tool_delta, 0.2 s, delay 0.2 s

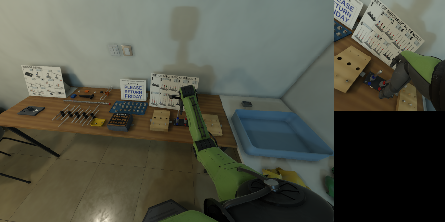R 102 539 561, 0 100 -6, 12 6 99, 57, tips 15 -5 124, 15 91 124, 6 44 74, -10 40 66. Base. Head -17 45. Camera 737, 0 71 70, 100 0 0

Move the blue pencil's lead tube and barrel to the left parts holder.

R513529518484501491473t500520483i501482484m500500500r500499499 B500500500
